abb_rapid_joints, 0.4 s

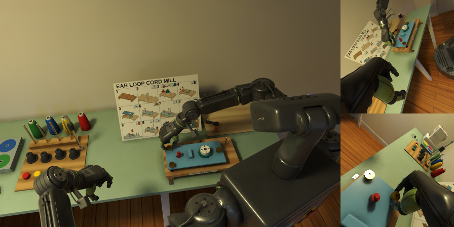R joints 86 13 -101 85 90 -41 -5, 472 102 856, 0 0 -100, 25 97 0, 9, tips 14 30 124, 15 63 125, 7 44 67, -10 40 59, -21 39 54. L joints 76 99 -68 103 127 -80 -62, 332 432 996, -1 -1 -100, -40 92 0, 25, tips 15 -19 125, 15 -74 125, 7 -44 74, -10 -40 66, -21 -39 60. Torso joints 380. Base. Camera -144 405 1770, 63 -32 -71, -48 -88 -3
T_ROB_R: MoveAbsJ [86.3,13.1,-100.8,84.8,90.3,-41.0,-5.0], vmax, fine, tool0;
T_ROB_R: g_MoveTo 8.5;
T_ROB_R: Set_thumb [13.9,30.1,123.7];
T_ROB_R: Set_index [15.2,63.2,125.1];
T_ROB_R: Set_middle [6.8,44.2,66.8];
T_ROB_R: Set_ring [-9.8,40.3,59.3];
T_ROB_R: Set_little [-20.7,39.4,53.8];
T_ROB_L: MoveAbsJ [76.3,98.8,-68.1,102.7,126.7,-80.2,-62.2], vmax, fine, tool0;
T_ROB_L: g_MoveTo 25.1;
T_ROB_L: Set_thumb [15.1,-18.9,124.6];
T_ROB_L: Set_index [15.2,-74.1,125.2];
T_ROB_L: Set_middle [6.6,-44.0,74.2];
T_ROB_L: Set_ring [-10.0,-40.5,65.9];
T_ROB_L: Set_little [-21.1,-39.2,59.8];
Set_torso [379.8];
Set_base [0.0,0.0,0.0];

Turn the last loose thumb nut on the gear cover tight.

T_ROB_R: MoveAbsJ [84.0,11.7,-98.5,95.4,52.8,-56.8,56.0], vmax, fine, tool0;
T_ROB_R: g_MoveTo 0.0;
T_ROB_R: Set_thumb [17.4,44.6,119.6];
T_ROB_R: Set_index [18.1,45.4,119.2];
T_ROB_R: Set_middle [6.9,45.2,62.4];
T_ROB_R: Set_ring [-9.7,41.3,56.5];
T_ROB_R: Set_little [-21.0,40.5,51.9];
T_ROB_L: MoveAbsJ [76.3,98.9,-68.1,102.8,126.7,-80.1,-62.2], vmax, fine, tool0;
T_ROB_L: g_MoveTo 24.7;
T_ROB_L: Set_thumb [15.4,-19.3,124.2];
T_ROB_L: Set_index [15.2,-74.1,125.1];
T_ROB_L: Set_middle [6.6,-44.0,74.3];
T_ROB_L: Set_ring [-10.1,-40.4,65.1];
T_ROB_L: Set_little [-21.6,-39.1,59.4];
Set_base [-0.1,-0.1,0.0];
